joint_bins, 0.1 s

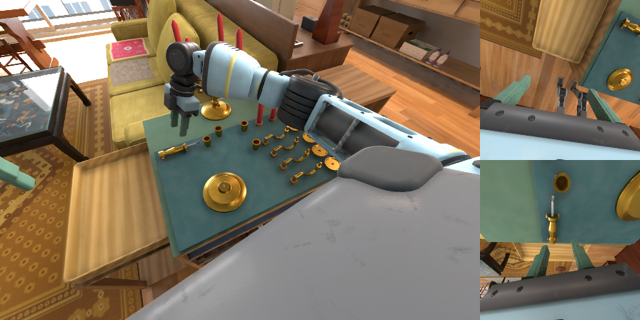R joints 107 17 -67 57 86 -85 115, 657 -93 135, -1 37 -93, -98 -17 -5, 44. L joints 130 47 -76 108 -78 107 -116, 473 224 306, 0 0 -100, 0 -100 0, 110. Torso joints 343. Base. Head -32 54. Camera 197 -39 533, 50 -31 -81, -53 -85 0

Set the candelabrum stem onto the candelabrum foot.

123 123 129 119 124 138 137 94 128 128 128 128 128 128 128 255 128 128 128 128 128 128
